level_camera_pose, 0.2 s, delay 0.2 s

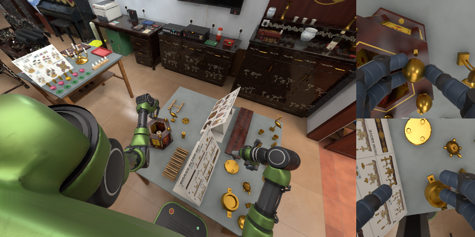R 315 674 245, 10 99 14, 84 0 -55, 53, tips 0 -36 145, 12 35 146, -12 34 146. L -168 814 644, 0 100 0, 46 0 89, 17, tips 0 17 146, 12 -17 146, -12 -16 147. Base. Head 28 53. Camera 1820, 0 80 60, 100 0 0
R579668311510599514584500445053t500500500i500500500m500500500 L458703411500600500546500589017t500500500i500500500m500500500 B500500500 E500500

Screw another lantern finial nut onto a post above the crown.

L457704412500600500546500589001t500494498i500505498m500505499
